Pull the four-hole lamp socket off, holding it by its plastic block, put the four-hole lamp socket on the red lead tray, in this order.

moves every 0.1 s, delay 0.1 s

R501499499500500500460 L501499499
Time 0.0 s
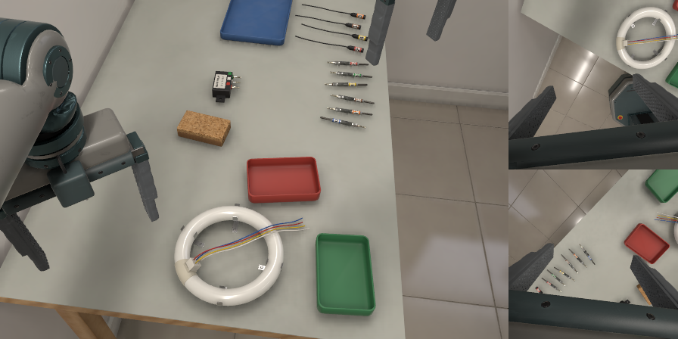C552 R568630422500600500413500450128e645575386 L455629325500600500587500550128e448575241

R496502494499505500460
R487507486497512501460 L501499499
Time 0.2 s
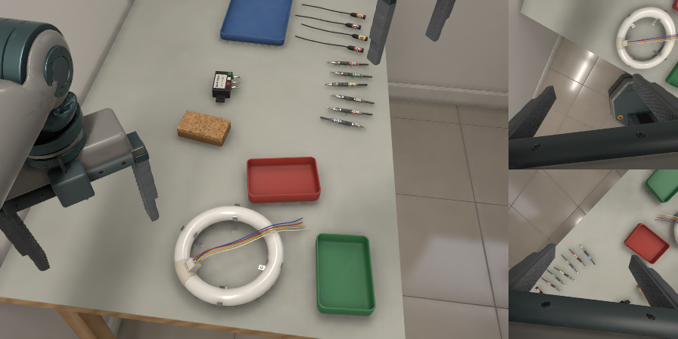C552 R568630421500600500412500452092e645575386 L455629325500600500587500550128e448575241

R475514476495517502460
R465519468494520502460
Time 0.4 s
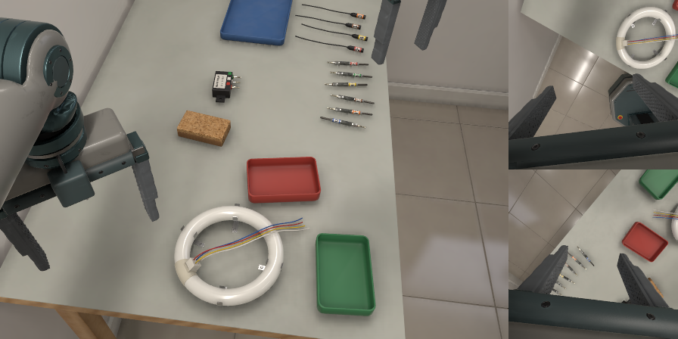C552 R564633418499600497408498461053e643576386 L455629325500600500587500550128e448575241

R458522463493521502480
R456523461494521502500
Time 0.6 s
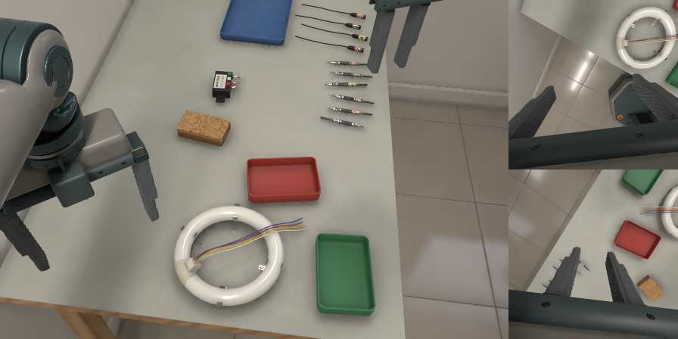C552 R556637412497600493404496473033e638578386 L455629325500600500587500550128e448575241

R455523461494521502500e471510497
R456524461494521503500e470510497
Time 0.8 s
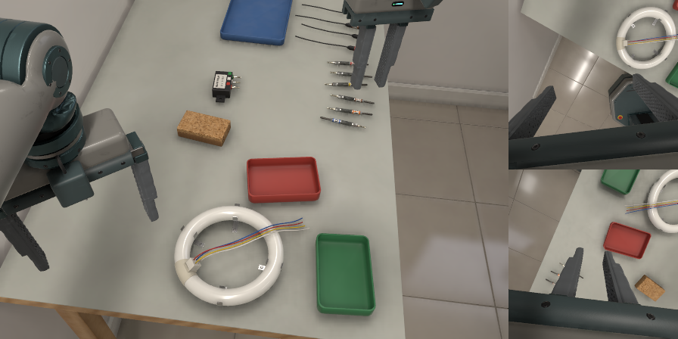C552 R548641405495599490401494487033e633579386 L455629325500600500587500550128e448575241

R455523460493521503500
R456524461493521503500
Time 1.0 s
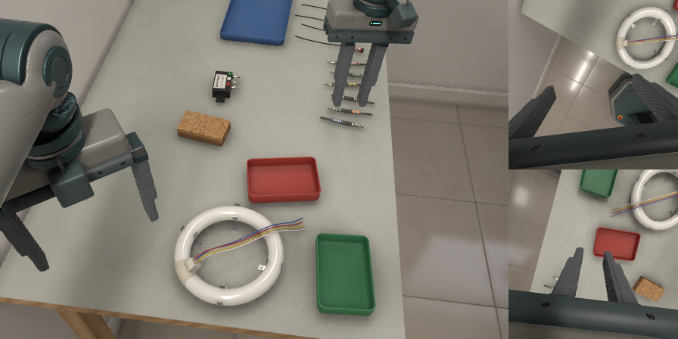C552 R540645398492599487400492500033e628581385 L455629325500600500587500550128e448575241

R455524461493521503500
R456524462494521502500
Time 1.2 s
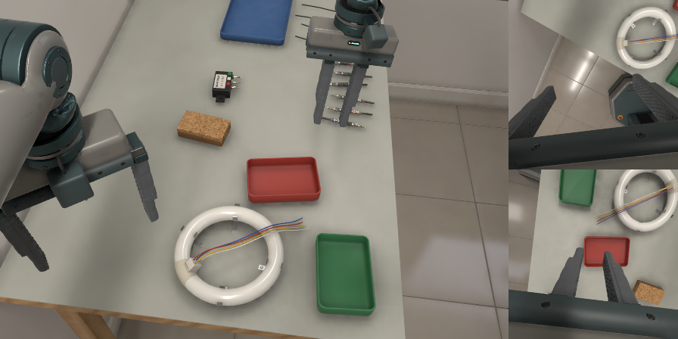C552 R531650391489598484401491514033e623583385 L455629325500600500587500550128e448575241

R455523461494521502500
R455523461494521503500e467511491
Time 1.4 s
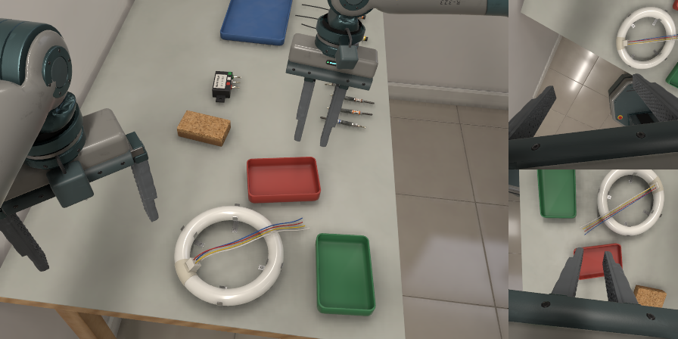C552 R521656382486597482405491530033e617586383 L455629325500600500587500550128e448575241

R455523462494521503500e469512490
R456523462494521503500
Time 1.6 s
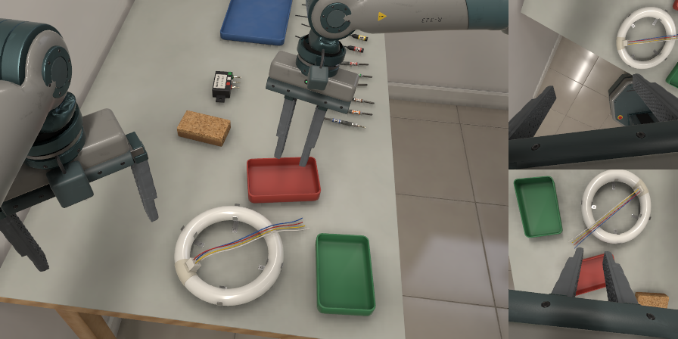C552 R514659377483597481409491539033e611587382 L455629325500600500587500550128e448575241

R456523462494521503500
R455523463494521503500
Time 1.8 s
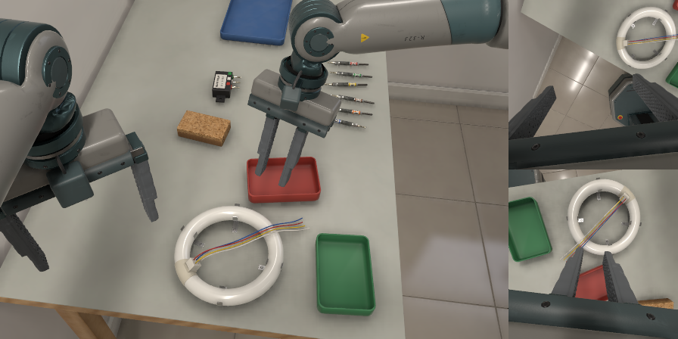C552 R506663370479596480415492551033e606590380 L455629325500600500587500550128e448575241

R456525463494521503500
R456527464494521503500
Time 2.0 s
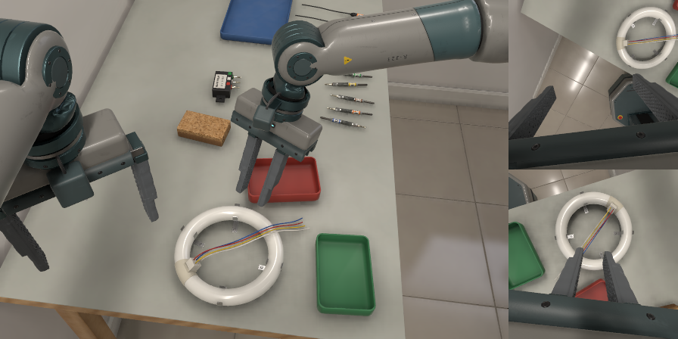C552 R498668364475594479422493563033e600592377 L455629325500600500587500550128e448575241

R459529467494521503500
R463530472494521503500e472518484
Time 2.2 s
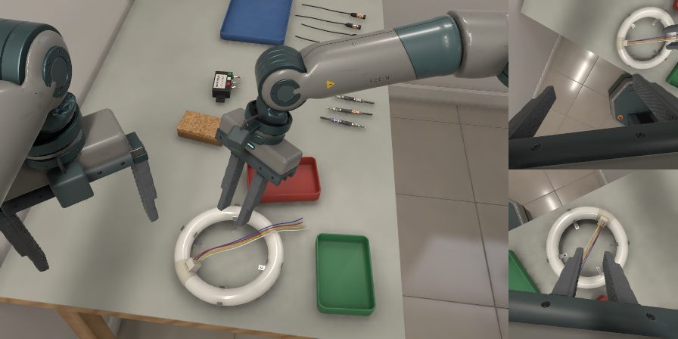C552 R488675356470593479434496575033e594596374 L454629325500600500587500550128e448575241

R471528478494521503500e478515487
R479525484494521503500
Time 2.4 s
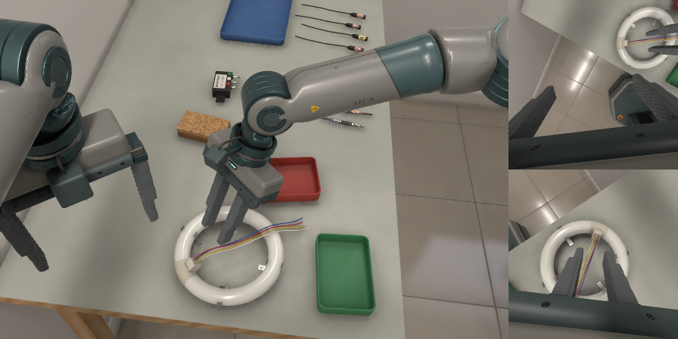C552 R484679353467592479441497581033e590598371 L454629325500600500587500550128e448575241

R487517491495517502500
hold
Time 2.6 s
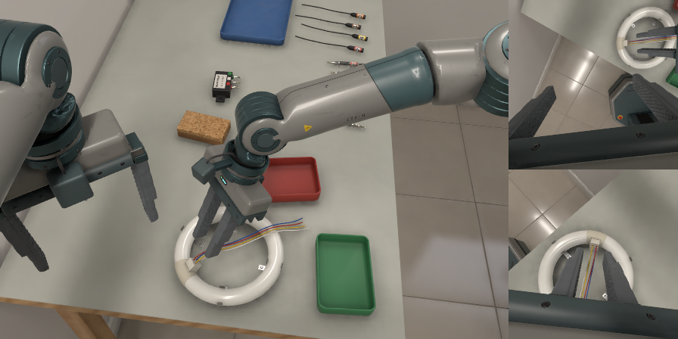C552 R480683351463591480453500588033e588600370 L455629325500600500587500550128e448575241

hold
hold
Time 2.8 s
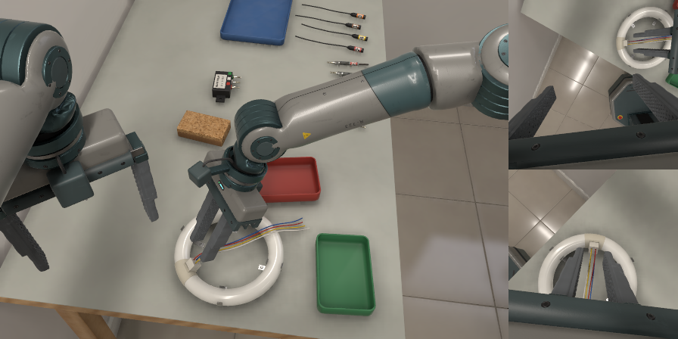C552 R480683351463591480454500589033e588600370 L455629325500600500587500550128e448575241

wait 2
R502499500
R503498500
hold
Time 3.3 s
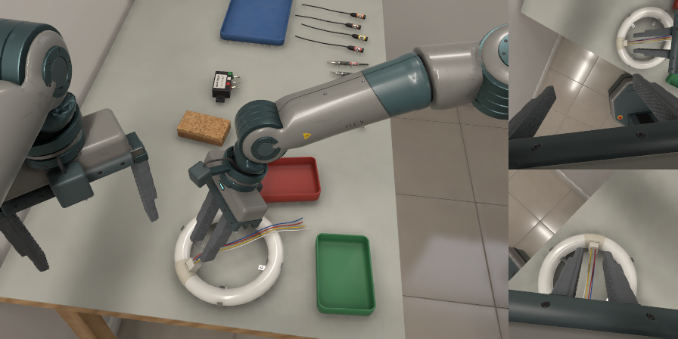C552 R480683351463591480454500589033e588600370 L455629325500600500587500550128e448575241

hold
hold
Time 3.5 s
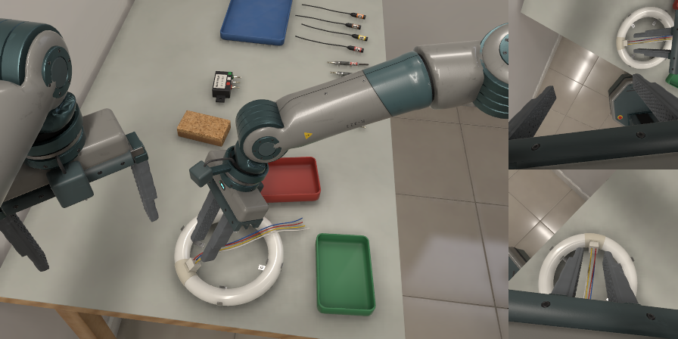C552 R480683351463591480454500589033e588600371 L455629325500600500587500550128e448575241

R498508498
R494518496
R492524494
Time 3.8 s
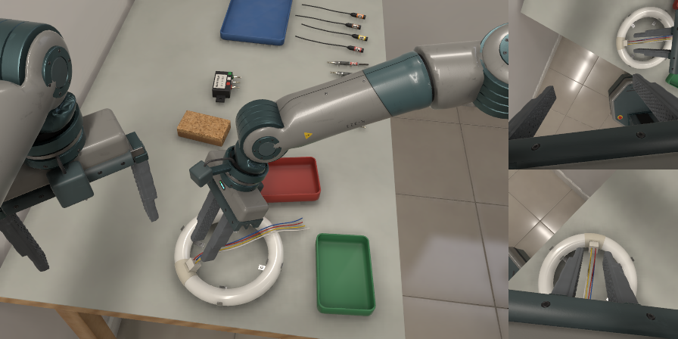C552 R480685351463591481454500589033e587602370 L455629325500600500587500550128e448575241

R491523495
R493518496
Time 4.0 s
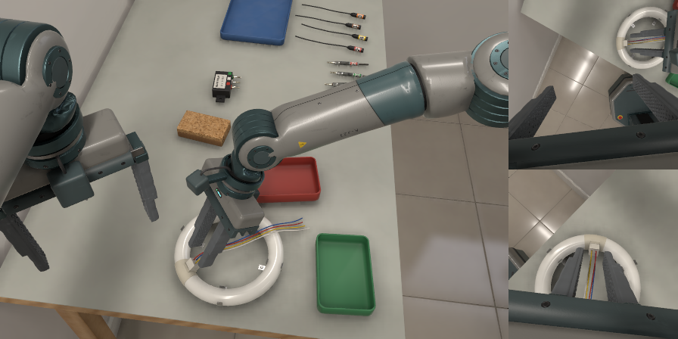C552 R478690350463591480454500589033e585605368 L455629325500600500587500550128e448575241

R495513497
R498507497
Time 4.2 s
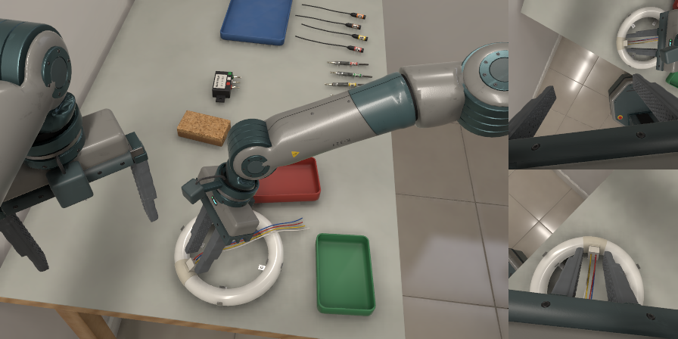C552 R476693350463591480454500589033e583607367 L454629325500600500587500550128e448575241

hold
hold
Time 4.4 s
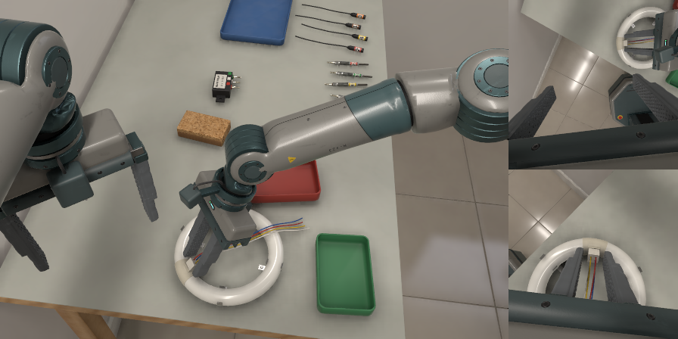C552 R476694349463591480454500589033e583608367 L455629325500600500587500550128e448575241

hold
R501498500500499500467
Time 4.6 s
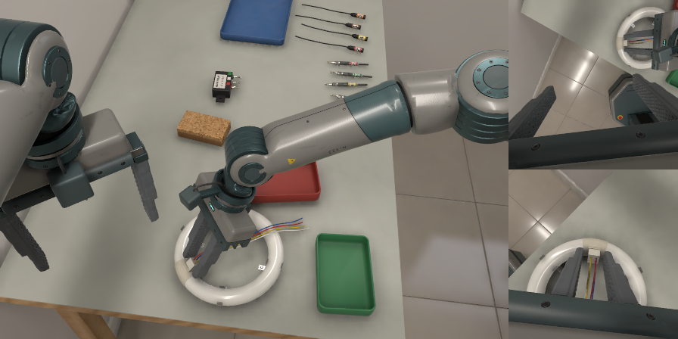C552 R476695349463591480454500589033e583608367 L455629325500600500587500550128e448575241

hold
hold
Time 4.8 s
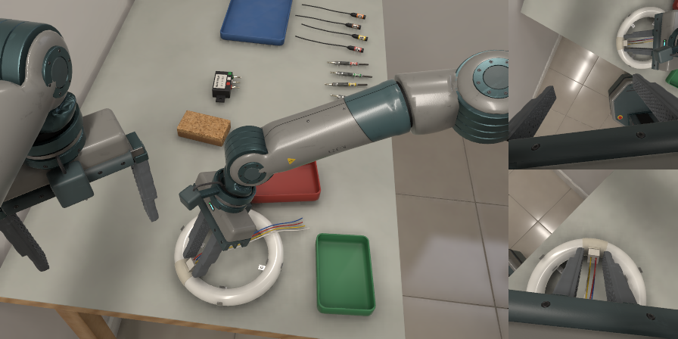C552 R476694349463591480453500588017e583608367 L455629325500600500587500550128e448575241

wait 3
R503497500
R505495501
